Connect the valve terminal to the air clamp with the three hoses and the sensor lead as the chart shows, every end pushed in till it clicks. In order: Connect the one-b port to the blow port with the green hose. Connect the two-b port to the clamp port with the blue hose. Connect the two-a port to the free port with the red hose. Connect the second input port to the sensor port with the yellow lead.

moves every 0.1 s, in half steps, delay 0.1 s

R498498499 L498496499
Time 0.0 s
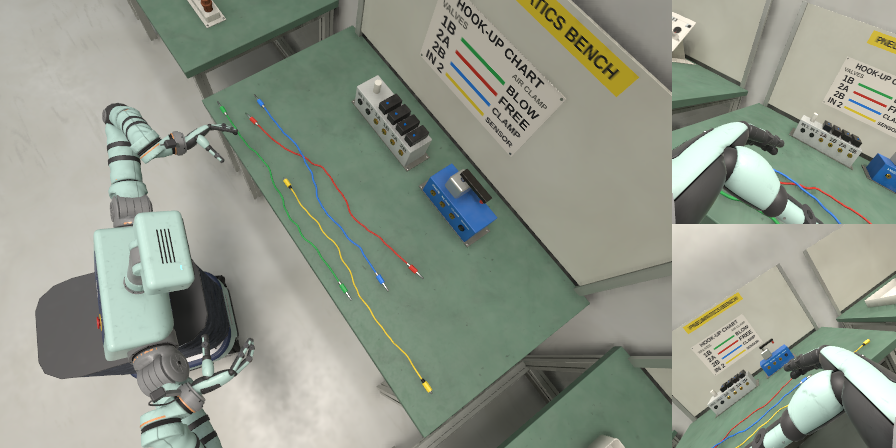C571 R450727257508517598600502491081t513490603i518589604m503589605e440778175 L434745391589537473472496404081t513510603i518411604m503411605e342766424

R496492499 L496492499
R494482498501500498500e491490495 L494482498501500498500e498488499
R492472498e483480493 L492470498e492472498
R490464497e477470493 L492460498e487456496
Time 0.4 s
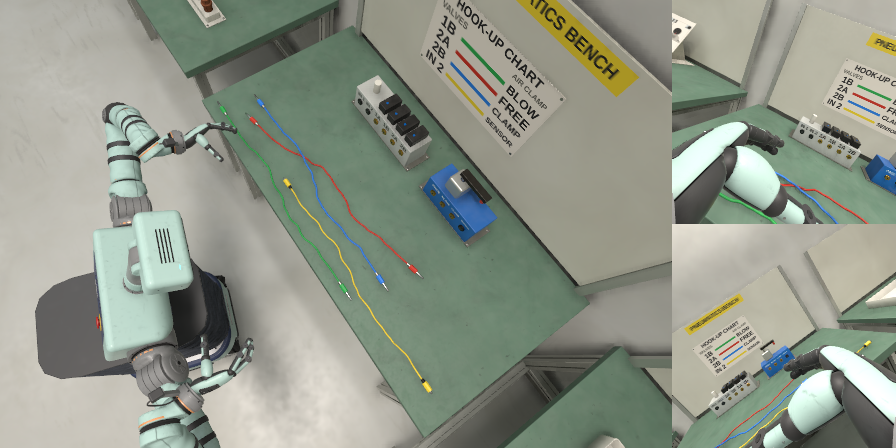C571 R450724257508517598600501491081t513490603i518589604m503589605e440776175 L433743391589537473472496404081t513510603i518411604m503411605e342765424

R492456498e475464492 L492454498e487448496
R494448498e473456491 L494448498500500500500e485438495
R496442499501500498500e472446489 L498442499e485432495
R498450499e474454489 L498450499500500500500e485438493
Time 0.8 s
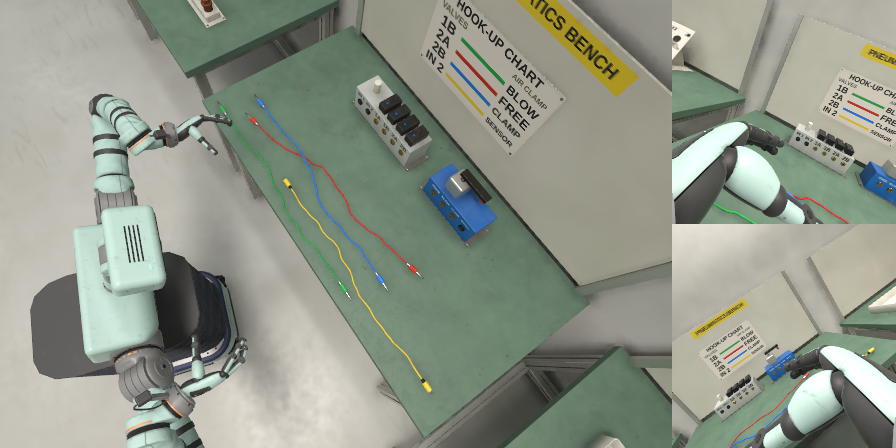C571 R448713257508517598600501492081t513490603i518589604m503589605e434767173 L432732390589536473472497404081t513510603i518411604m503411605e339753423

R501462498e479462493 L498462499e485448495
R500464500e481466494 L497464501e485450495
R498460499e479460493 L497460501e485444493
R496460499e479460493 L498458499e485442493
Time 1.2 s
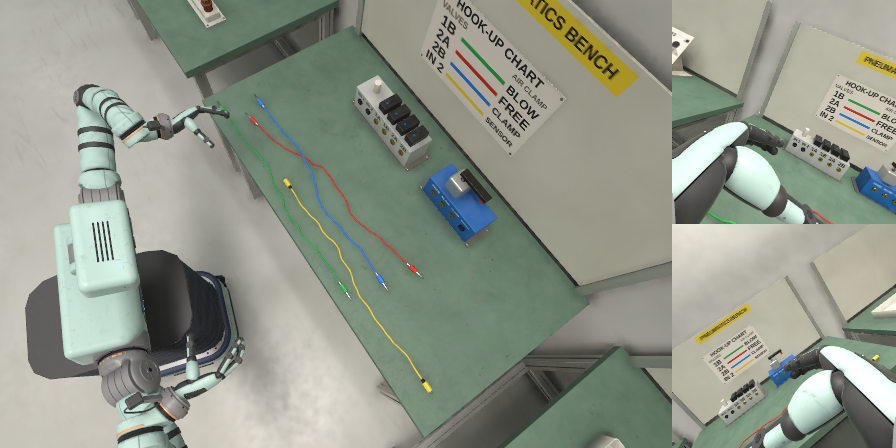C571 R448704257508517598600500492081t513490603i518589604m503589605e429757171 L432723390589536472472497404081t513510603i518411604m503411605e335741422

R496466499e481466494 L498466499e487448494
R500466500e481464494 L498466499e487450494
R500466500e483466494 L498468499e489452494
R499466497e483464494 L498466499e489448494
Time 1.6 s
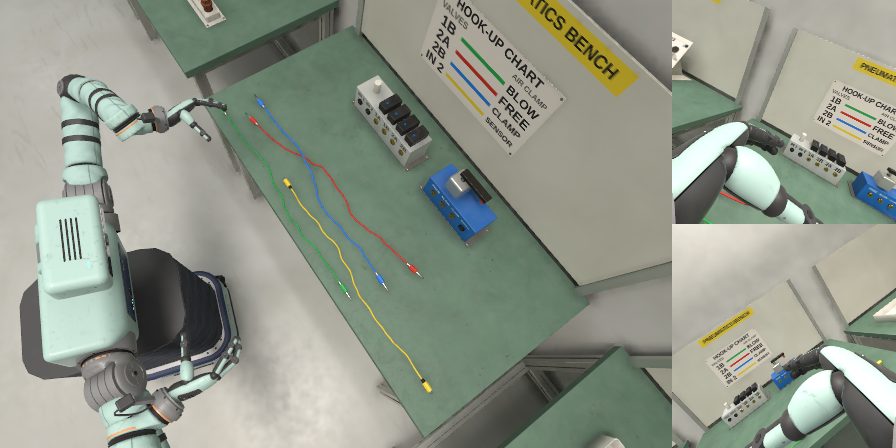C571 R448697257508517598600500492081t513490603i518589604m503589605e425749170 L432715390589536473472497404081t513510603i518411604m503411605e332729420

R498464499e483462494 L498462499e489446494
R498464499e483460494 L498464499e489446494
R498464499e481460494 L497464501e487444494
R500460500e481454494 L498460499e488438492
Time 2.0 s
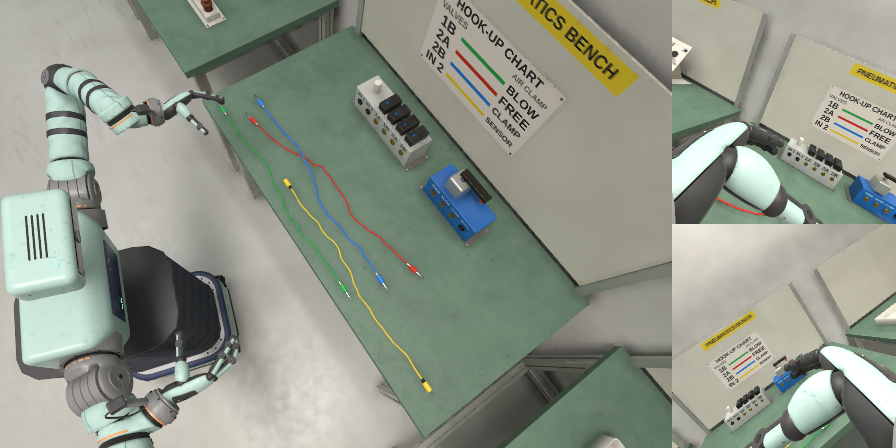C571 R448689257508517598600500492081t513490603i518589604m503589605e421740168 L432708390589536473472497404081t513510603i518411604m503411605e329718419

R500458500499502502500e481452494 L498458499e488436492
R501460498e481452494 L498460499e488434492
R500458500e480450491 L500458500e487428489
R500460500e480450491 L499460502e489430488
